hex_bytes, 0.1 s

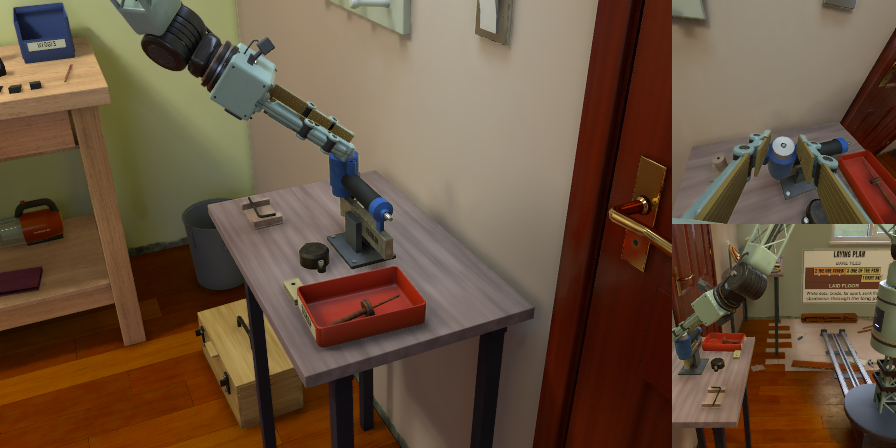R -10 479 1181, 81 58 0, 0 0 -100, 50. Base. Camera 672, -2 48 88, 100 3 0

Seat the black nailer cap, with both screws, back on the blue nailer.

81B7FF7DB800800800B6E800800800
